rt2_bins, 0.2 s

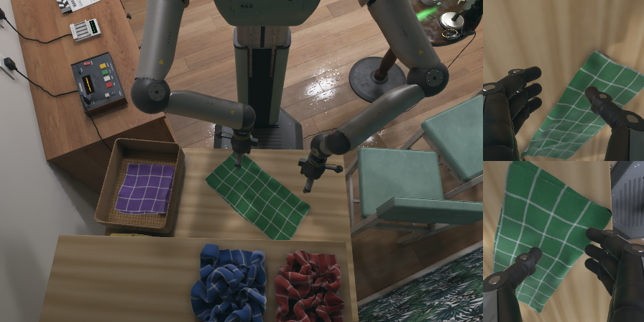R 381 -80 829, 17 -5 -98, -97 17 -18, 55, tips 0 -38 145, 23 36 147, 0 36 146, -23 36 146. L 473 168 831, 16 -6 -99, 96 -22 17, 56, tips 0 38 145, 23 -36 147, 0 -36 146, -23 -37 146. Base. Camera 873 -38 2008, -38 -3 -93, -2 100 -3

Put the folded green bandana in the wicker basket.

0 158 123 130 130 137 148 142 128 128 128 128 128 128 128 128 128 128 128 128 115 119 131 131 137 152 142 128 128 128 128 128 128 128 128 128 128 128 128 128 128 128
